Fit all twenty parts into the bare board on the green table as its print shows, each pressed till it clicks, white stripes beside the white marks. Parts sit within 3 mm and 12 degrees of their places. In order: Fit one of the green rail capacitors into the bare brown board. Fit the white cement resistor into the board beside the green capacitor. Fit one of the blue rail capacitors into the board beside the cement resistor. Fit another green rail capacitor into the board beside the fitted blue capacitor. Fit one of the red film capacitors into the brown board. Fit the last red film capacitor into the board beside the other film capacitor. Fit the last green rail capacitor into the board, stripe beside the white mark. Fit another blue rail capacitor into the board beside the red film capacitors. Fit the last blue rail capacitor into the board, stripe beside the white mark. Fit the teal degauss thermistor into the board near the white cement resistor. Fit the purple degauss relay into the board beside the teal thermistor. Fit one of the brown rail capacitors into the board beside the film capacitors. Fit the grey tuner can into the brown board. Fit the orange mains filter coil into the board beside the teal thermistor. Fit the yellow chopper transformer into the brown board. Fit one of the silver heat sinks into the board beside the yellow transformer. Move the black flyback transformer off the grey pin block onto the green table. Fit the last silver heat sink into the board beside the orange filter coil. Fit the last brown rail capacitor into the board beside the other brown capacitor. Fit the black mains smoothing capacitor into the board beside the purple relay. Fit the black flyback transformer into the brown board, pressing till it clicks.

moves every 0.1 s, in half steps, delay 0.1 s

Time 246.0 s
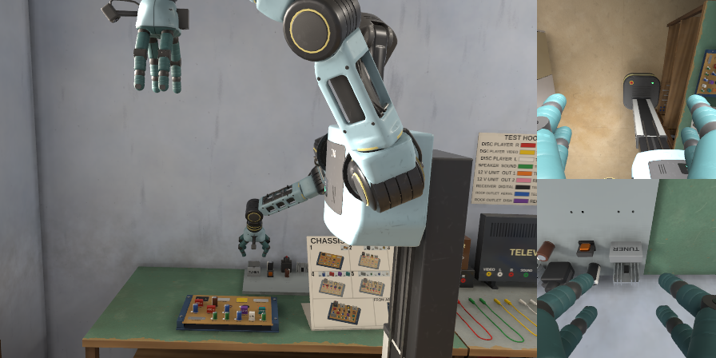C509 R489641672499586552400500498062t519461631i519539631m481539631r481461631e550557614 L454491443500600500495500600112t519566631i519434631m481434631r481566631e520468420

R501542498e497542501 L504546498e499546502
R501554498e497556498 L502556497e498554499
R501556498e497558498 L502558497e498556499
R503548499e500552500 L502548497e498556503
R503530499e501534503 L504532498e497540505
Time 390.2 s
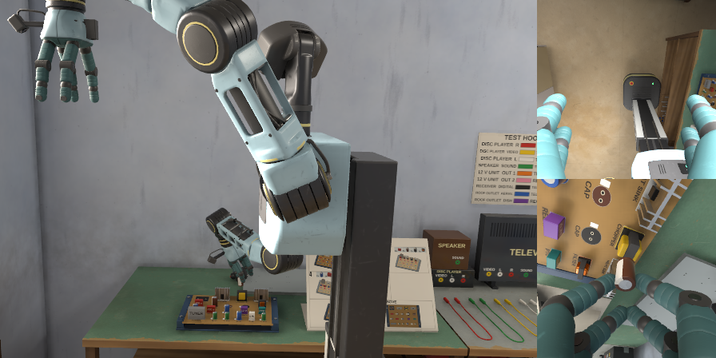C509 R483643612540590518461499592014t518484631i519514631m481506631r481494631e511601545 L416497443500600500495500600112t519566631i519434631m481434631r481566631e482473420

R485502474500550500500
R484502476500552500500
R484504476498552499500
R486506477500550500500
R485508479500550500500
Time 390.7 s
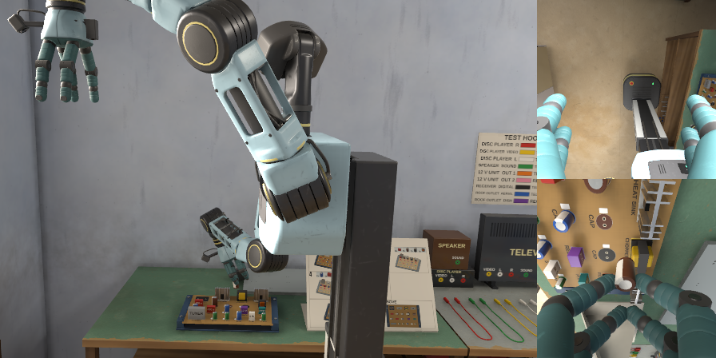C509 R480643607543590504492499600014t518484631i519514631m481506631r481494631e501601544 L416497443500600500495500600112t519566631i519434631m481434631r481566631e482473420

R487508480500550500500e446490493
R485508482500552500500e443488493
R485510482500550500500e446488493
R485512482500550500500e453488497
R486514484500550500500
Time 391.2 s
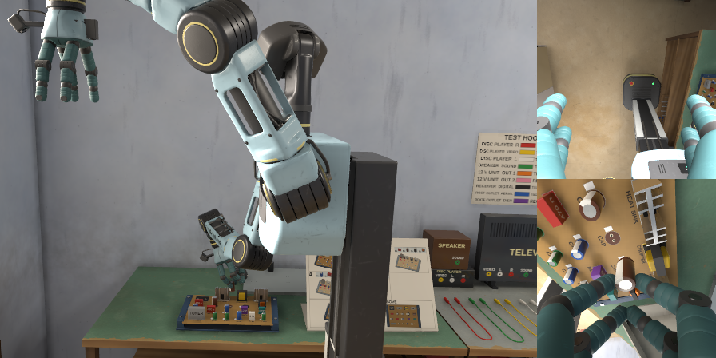C509 R477645602542590487531500595014t518484631i519514631m481506631r481494631e491599543 L416497443500600500495500600112t519566631i519434631m481434631r481566631e482473420

R488514485500550500500
R490514489500548500500
R492514490502542501500t500507498i500490496m500490495r500510495
R495512492502536501500t500505498i500492497m500492496r500508496
R496508495502528501500
